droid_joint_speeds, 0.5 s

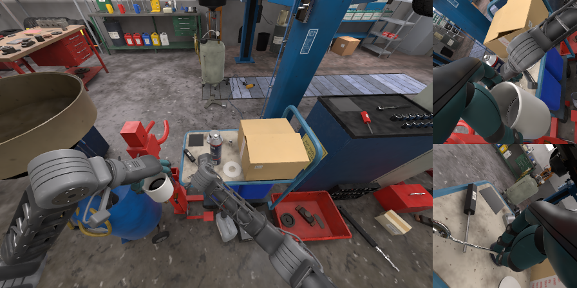R joints 37 -1 -50 81 -13 -73 32, 620 44 849, 26 -23 -94, 94 28 19, 0, tips 15 39 124, 24 51 125, 6 52 125, -10 43 56. L joints 37 46 -18 135 63 -98 6, 433 191 1071, 12 12 -98, -69 72 0, 71, tips 15 -5 125, 24 -91 126, 6 -91 126, -10 -43 55. Torso joints 326. Base. Head 0 50. Camera 237 0 1486, 64 0 -77, 0 -100 0

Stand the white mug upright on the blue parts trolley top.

[-0.08, 0.01, 0.16, -0.11, 0.33, 0.06, 0.35, 1.00, 0.001, 0.002, 0.000, 0.000, 0.000, 0.000, 0.000, 0.000, 0.000, 0.000, 0.000, 0.000, 0.00, 0.00, 0.00, 0.00, 0.00, 0.00, 0.00, 0.41, 0.000, 0.000, 0.000, 0.000, 0.000, 0.000, 0.000, 0.000, 0.000, 0.000, 0.000, 0.000, -0.001, 0.000, 0.000, 0.000, 0.00, 0.00]
